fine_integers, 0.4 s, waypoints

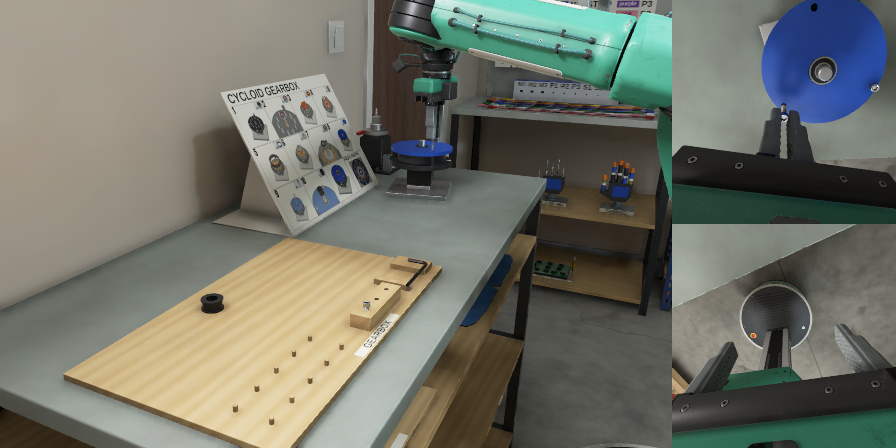R 347 -140 377, 0 1 -100, 0 -100 -1, 110. L 625 -35 153, 0 0 -100, -3 -100 0, 8. Base. Camera -23 1126 403, 59 -74 -33, -78 -62 0
34675,-13961,37718,-31298,10,33,11000,62531,-3546,15304,-31378,519,12,774,0,0,0

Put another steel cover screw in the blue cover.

34663,-13931,37687,-31425,9,30,11000,62531,-3546,15104,-31427,413,1,0,37,-67,-7
